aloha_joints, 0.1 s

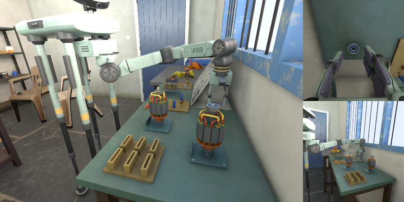R joints -38 102 87 76 82 100 44, 819 11 60, -2 10 -99, -99 -12 1, 48. Torso joints 585. Base. Camera 822 -716 341, -40 84 -37, 91 41 -5
[-0.656, 1.788, 1.522, 1.328, 1.439, 1.749, 0.769, 0.40, 0.585, 0.000, 0.000, 0.000]

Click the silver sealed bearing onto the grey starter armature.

[-0.661, 1.778, 1.531, 1.342, 1.452, 1.732, 0.763, 0.40, 0.585, 0.000, 0.000, 0.000]
